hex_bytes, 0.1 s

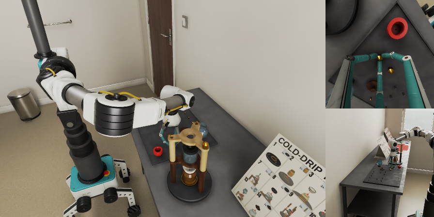R 14 715 708, 0 100 0, -57 0 82, 14, tips 0 -13 199, 11 6 199, -12 7 199. Base. Camera 1497, -3 57 82, 100 5 0

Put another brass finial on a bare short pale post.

800800800800800800FF5800800800800800800800800800800800800
